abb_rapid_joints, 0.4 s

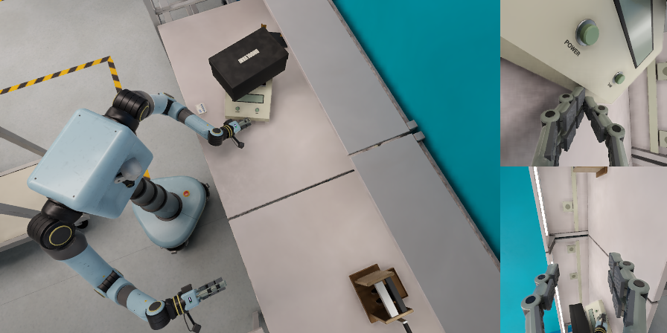R joints 23 24 108 -108 62 55, 591 -188 1044, 66 72 -23, -16 -17 -97, 62. L joints -14 31 119 -31 -86 150, 370 535 838, 36 80 -47, 46 29 84, 0. Torso joints 416. Camera 649 -56 2103, -13 28 -95, 92 40 -1
T_ROB_R: MoveAbsJ [22.9,23.8,107.9,-108.2,61.5,54.8], vmax, fine, tool0;
T_ROB_R: g_MoveTo 62.3;
T_ROB_L: MoveAbsJ [-14.0,30.6,119.1,-31.0,-85.7,150.4], vmax, fine, tool0;
T_ROB_L: g_MoveTo 0.0;
Set_torso [415.6];

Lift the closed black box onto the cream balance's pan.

T_ROB_R: MoveAbsJ [22.9,23.7,108.0,-108.4,61.6,54.9], vmax, fine, tool0;
T_ROB_L: MoveAbsJ [-17.4,37.2,119.0,-27.0,-85.1,155.4], vmax, fine, tool0;
